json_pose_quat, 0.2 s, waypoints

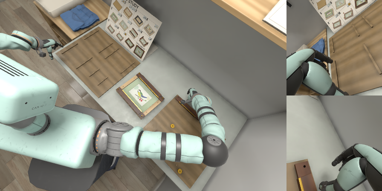R 412 -558 90, 0 0 -100, 100 -2 0, 26, tips 13 12 105, 13 66 106, 6 37 62. L 449 287 160, 0 0 -100, -98 18 0, 60, tips 13 10 103, 13 -89 104, 5 -36 62. Base. Camera 43 -287 871, 36 1 -93, 24 -97 8
{"right": {"position": [0.412, -0.558, 0.090], "rotation": [0.001, 0.714, 0.700, 0.000], "gripper": 0.026, "thumb": [0.013, 0.012, 0.105], "index": [0.013, 0.066, 0.106], "middle": [0.006, 0.037, 0.062]}, "left": {"position": [0.449, 0.287, 0.160], "rotation": [0.000, -0.642, 0.767, 0.000], "gripper": 0.060, "thumb": [0.013, 0.010, 0.103], "index": [0.013, -0.089, 0.104], "middle": [0.005, -0.036, 0.062]}, "base": [0.000, 0.000, 0.000]}

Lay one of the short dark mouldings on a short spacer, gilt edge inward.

{"right": {"position": [0.394, -0.573, 0.089], "rotation": [0.000, 0.792, 0.611, 0.000], "thumb": [0.013, 0.012, 0.104], "index": [0.013, 0.065, 0.106]}, "left": {"gripper": 0.061, "thumb": [0.014, 0.010, 0.104], "index": [0.013, -0.089, 0.103], "middle": [0.005, -0.036, 0.063]}}
